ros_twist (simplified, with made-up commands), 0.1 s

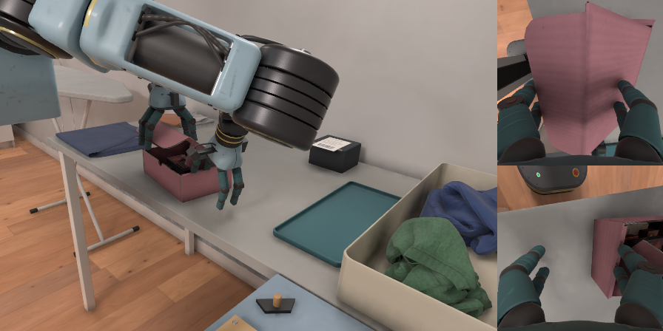R 406 -142 57, 7 38 -92, 15 91 38, 102, tips 19 -57 131, 19 61 130, -19 60 130, -19 -57 131. L 406 26 127, 1 0 -100, 99 -17 1, 109, tips 18 61 132, 19 -64 130, -19 -64 130, -19 62 131. Base. Camera -97 -676 404, 70 60 -38, 67 -74 5

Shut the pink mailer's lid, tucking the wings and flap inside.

right_twist: {linear: {x: 0.000, y: 0.000, z: 0.000}, angular: {x: 0.00, y: 0.00, z: 0.00}}
right_gripper: {position: 0.087}
right_thumb: {thumb_x: 0.000, thumb_y: 0.000, thumb_z: 0.000}
right_index: {index_x: 0.000, index_y: 0.000, index_z: 0.000}
right_middle: {middle_x: 0.000, middle_y: 0.000, middle_z: 0.000}
right_ring: {ring_x: 0.000, ring_y: 0.000, ring_z: 0.000}
left_twist: {linear: {x: 0.058, y: -0.006, z: -0.053}, angular: {x: 0.03, y: 0.08, z: -0.01}}
left_gripper: {position: 0.095}
left_thumb: {thumb_x: 0.000, thumb_y: 0.000, thumb_z: 0.000}
left_index: {index_x: 0.000, index_y: 0.021, index_z: 0.011}
left_middle: {middle_x: 0.000, middle_y: 0.014, middle_z: 0.009}
left_ring: {ring_x: 0.000, ring_y: 0.000, ring_z: 0.000}
cmd_vel: {linear: {x: 0.000, y: 0.000}, angular: {z: 0.00}}
